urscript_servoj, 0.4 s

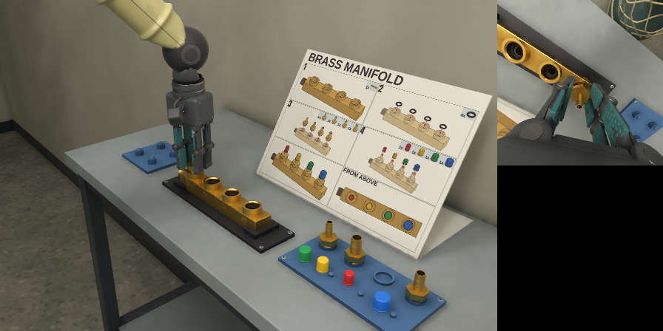R joints 153 -14 -11 113 25 -43 144, 678 -226 75, 2 -1 -100, -25 97 -1, 30. Torso joints 528. Camera 126 -1006 537, 60 66 -45, 74 -67 0
servoj([2.6624, -0.2387, -0.1862, 1.9751, 0.4318, -0.7435, 2.5069])
rq_move(187)
set_torso([0.528])

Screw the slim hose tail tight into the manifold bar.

servoj([2.6605, -0.2316, -0.1821, 1.9771, 0.4323, -0.7419, 2.5001])
rq_move(162)
